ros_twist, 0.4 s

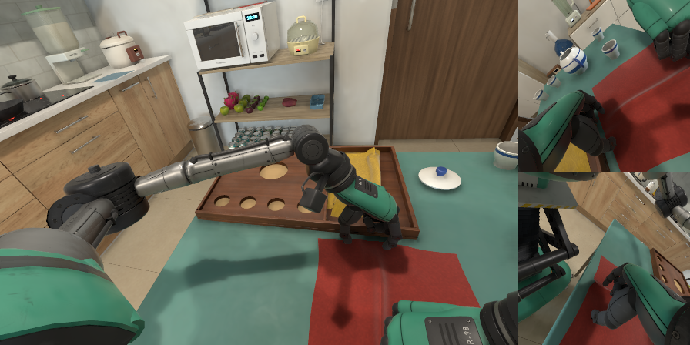R 323 15 29, -1 -2 -100, -35 94 -2, 33, tips 15 13 124, 15 80 125, 6 43 75, -10 40 66, -21 39 59. L 496 127 29, -3 1 -100, -36 93 2, 33, tips 15 -14 124, 15 -80 126, 6 -44 75, -10 -40 66, -21 -39 60. Base. Head 39 24. Camera 193 59 425, 57 58 -59, 61 -77 -17

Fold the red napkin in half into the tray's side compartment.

right_twist: {linear: {x: 0.002, y: -0.004, z: -0.007}, angular: {x: 0.00, y: 0.00, z: 0.00}}
right_gripper: {position: 0.033}
right_thumb: {thumb_x: 0.000, thumb_y: 0.000, thumb_z: 0.000}
right_index: {index_x: 0.000, index_y: 0.000, index_z: 0.000}
right_middle: {middle_x: 0.000, middle_y: 0.000, middle_z: 0.000}
right_ring: {ring_x: 0.000, ring_y: 0.000, ring_z: 0.000}
right_little: {little_x: 0.000, little_y: 0.000, little_z: 0.000}
left_twist: {linear: {x: -0.001, y: 0.000, z: -0.005}, angular: {x: 0.01, y: 0.01, z: 0.00}}
left_gripper: {position: 0.033}
left_thumb: {thumb_x: 0.000, thumb_y: 0.000, thumb_z: 0.000}
left_index: {index_x: 0.000, index_y: 0.000, index_z: 0.000}
left_middle: {middle_x: 0.000, middle_y: 0.000, middle_z: 0.000}
left_ring: {ring_x: 0.000, ring_y: 0.000, ring_z: 0.000}
left_little: {little_x: 0.000, little_y: 0.000, little_z: 0.000}
cmd_vel: {linear: {x: 0.000, y: 0.000}, angular: {z: 0.000}}
head: {pan: 0.00, tilt: 0.00}
